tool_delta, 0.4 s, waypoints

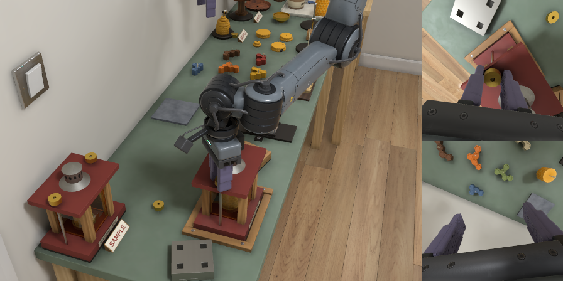R -19 601 1498, 0 100 0, 29 0 -96, 94. L 18 700 787, 0 100 0, -38 0 93, 30. Base. Camera 869, 0 60 80, 100 0 0

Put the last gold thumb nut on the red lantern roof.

R500500500 L500500490500500500511 B500500500
